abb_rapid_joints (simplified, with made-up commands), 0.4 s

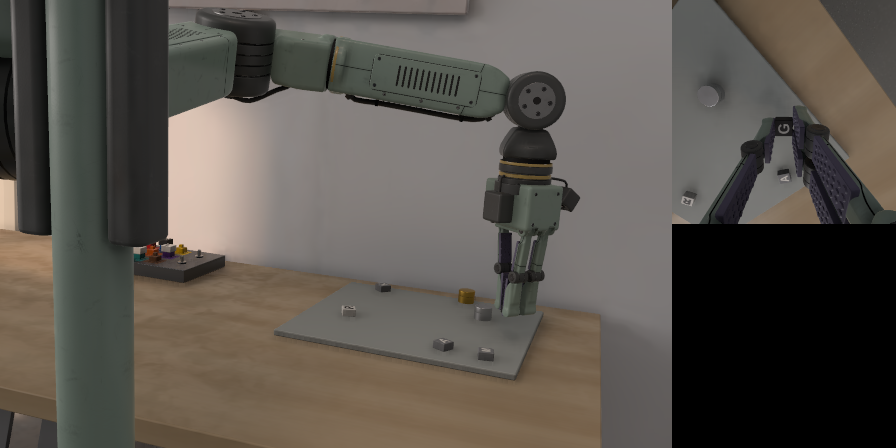R joints -9 101 97 88 79 83 -33, 693 -324 783, 0 0 -100, -70 -71 0, 17. Torso joints 582. Base. Camera -241 -390 1027, 94 30 -18, 32 -95 6
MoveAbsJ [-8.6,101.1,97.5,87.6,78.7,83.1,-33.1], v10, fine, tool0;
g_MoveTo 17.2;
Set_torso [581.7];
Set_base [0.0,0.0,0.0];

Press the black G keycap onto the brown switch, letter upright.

MoveAbsJ [-22.6,102.3,95.3,96.1,78.1,83.7,-19.4], v300, fine, tool0;
g_MoveTo 0.3;
Set_base [0.1,0.0,0.0];
